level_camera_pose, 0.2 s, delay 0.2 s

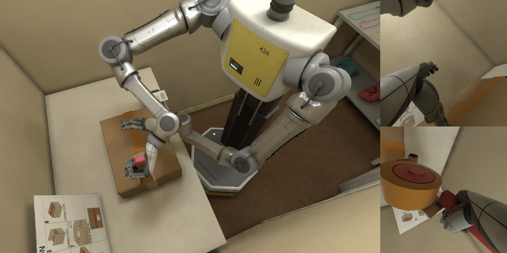R -216 722 228, -95 15 -27, 31 53 -79, 0, tips 23 67 114, 22 44 80, 6 38 76, -10 32 72. L -233 929 494, -72 68 -9, 68 73 7, 104, tips 6 39 114, 25 -142 112, 6 -143 112, -12 -143 108. Base. Camera 1886, 2 87 49, 100 -2 0
R446681307405515473531553421000t500500500i500500500m500500500r500500500 L442732374428568491568573507104t500500500i500500500m500500500r500500500 B500500500

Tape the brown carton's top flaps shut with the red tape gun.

R436673329406518472533539414000t505522481i501501479m499508479r498513481 L442735373424564490564576508104t499507495i500499500r500500501
